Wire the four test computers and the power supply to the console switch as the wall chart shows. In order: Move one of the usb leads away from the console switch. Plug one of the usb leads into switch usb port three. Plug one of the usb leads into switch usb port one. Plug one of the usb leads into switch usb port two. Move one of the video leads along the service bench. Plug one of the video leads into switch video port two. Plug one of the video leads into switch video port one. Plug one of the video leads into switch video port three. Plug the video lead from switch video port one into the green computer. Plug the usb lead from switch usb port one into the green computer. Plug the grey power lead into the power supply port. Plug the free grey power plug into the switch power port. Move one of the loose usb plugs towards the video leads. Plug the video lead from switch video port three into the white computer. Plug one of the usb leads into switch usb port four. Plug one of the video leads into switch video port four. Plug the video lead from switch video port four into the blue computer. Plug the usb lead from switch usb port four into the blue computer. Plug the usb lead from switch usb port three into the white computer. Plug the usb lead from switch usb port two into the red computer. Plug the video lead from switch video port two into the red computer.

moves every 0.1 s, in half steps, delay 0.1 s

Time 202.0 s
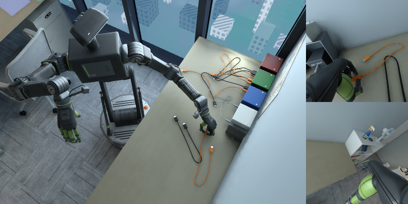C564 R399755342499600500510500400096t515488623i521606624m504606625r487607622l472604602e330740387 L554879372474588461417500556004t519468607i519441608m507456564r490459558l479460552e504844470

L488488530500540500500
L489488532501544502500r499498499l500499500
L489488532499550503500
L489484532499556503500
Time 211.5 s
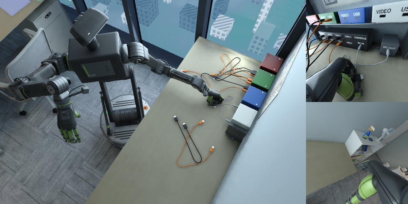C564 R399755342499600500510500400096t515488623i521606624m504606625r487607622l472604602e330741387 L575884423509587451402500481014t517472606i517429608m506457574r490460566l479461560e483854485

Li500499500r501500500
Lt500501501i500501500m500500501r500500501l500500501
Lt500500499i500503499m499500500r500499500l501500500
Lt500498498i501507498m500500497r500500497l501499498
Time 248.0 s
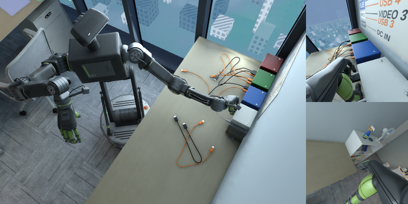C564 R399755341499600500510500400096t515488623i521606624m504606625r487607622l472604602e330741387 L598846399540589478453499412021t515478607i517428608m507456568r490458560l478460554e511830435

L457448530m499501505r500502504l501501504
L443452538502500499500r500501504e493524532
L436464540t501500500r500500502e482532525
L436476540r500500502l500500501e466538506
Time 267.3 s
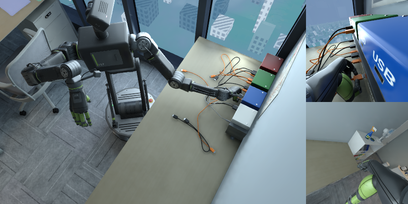C564 R409755360499600500509500400096t515488623i521606624m504606625r487607622l472604602e341741406 L617878432546587480458502409004t515466606i518440609m506455562r490457556l478458551e512839449

L513494489
L513494489
L511496491
L509496491t508478486
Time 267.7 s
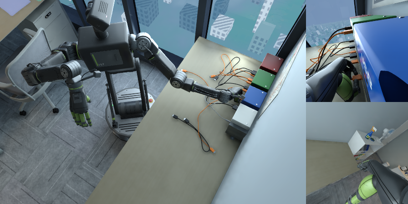C564 R409755360499600500509500400096t515488623i521606624m504606625r487607622l472604602e341741406 L618878431547586482461502408003t513465605i518440609m506455562r490457556l478458551e515835448

hold
hold
hold
L504496496t504488494i503515492
L502496498t501500500i500501500
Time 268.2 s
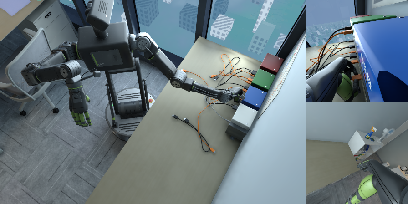C564 R408755360499600500509500400096t515488623i521606624m504606625r487607622l472604602e341741406 L618878431547586482461502408003t513465605i518440609m506455562r490457556l478458551e516835448

L502496496t499502500i499498500
Lt500505501i497495500
Lt500511501i498489499m500501503r500501502l500501501
L494496503t502510502i498488498m500501506r501503503l501502505
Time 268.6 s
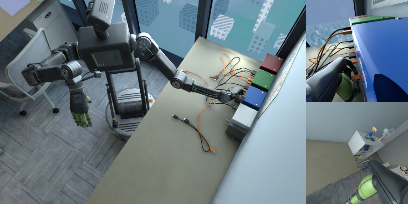C564 R409755359499600500509500400096t515488623i521606624m504606625r487607622l472604602e341741406 L619878430548586481460502408006t513467606i519437610m506455562r490457556l478458551e515835448

L492490505t503507501i498492498m500500507r500502506l500501504
L489482507t503502500i499498499m500500506r500501504l501502504
L481470514i500502500m500500505r500500503l501501504
L473462518t501500499m500501504r500500502l501501504
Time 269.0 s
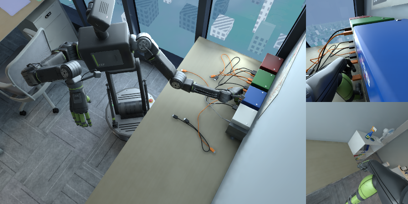C564 R409755360499600500509500400096t515488623i521606624m504606625r487607622l472604602e341741406 L618876430547586481460502408021t515477607i517427608m506455569r490460561l478460555e514837448

L467460519500506502500m500501503r500500502l500499503
L465462517500512502500r500500502l500500502
L467468513498528500500r500500502l500500501
L468476507498542500500r500500502e467538539
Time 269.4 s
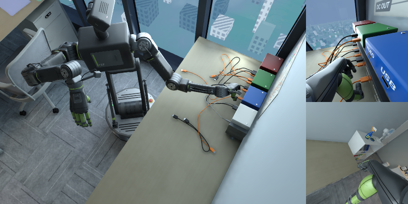C564 R409755360499600500509500400096t515488623i521606624m504606625r487607622l472604602e341741406 L611869434546586479456502410019t516477606i517429608m506457574r490460563l478461559e507843449

L470480503500550502500r500500502
L472482500500552502500
L474484498500552500500
L476486496500550500500
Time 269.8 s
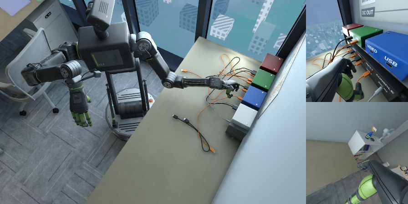C564 R409755360499600500509500400096t515488623i521606624m504606625r487607622l472604602e341740406 L605865434535587464428501431019t516477606i517429608m506457574r490460566l478461559e501850458

L478486496498548500500
L478486498498548502500
L478488498498548502500
L480488496498548502500e517500555
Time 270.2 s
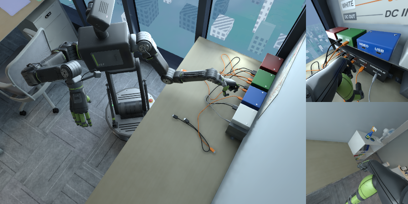C564 R409755360499600500509500400096t515488623i521606624m504606625r487607622l472604602e341741406 L599863432520587455408501462019t516477606i517429608m506457574r490460566l478461559e500853468

L479488494498550500500
L477488494498552500500
L475488494498552502500
L475488492498554502500
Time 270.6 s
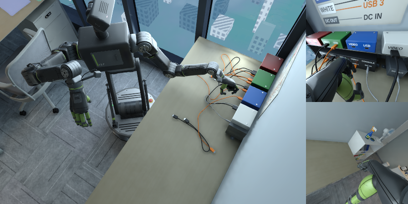C564 R409755360499600500509500400096t515488623i521606624m504606625r487607622l472604602e341741406 L594861430502587450400501498019t516477606i517429608m506457574r490460566l478461559e504852479

L471490490498558502500
L467490489498560502500
L461490487498562500500
L457492486498564500500
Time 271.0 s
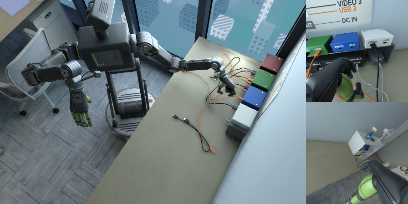C564 R409755360499600500509500400096t515488623i521606624m504606625r487607622l472604602e341741406 L587859428480587454408500540019t516477606i517429608m506457574r490460566l478461559e510848486

L450494482500564502500
L444494479500566502500
L436496477498566502500
L430498474498564502500
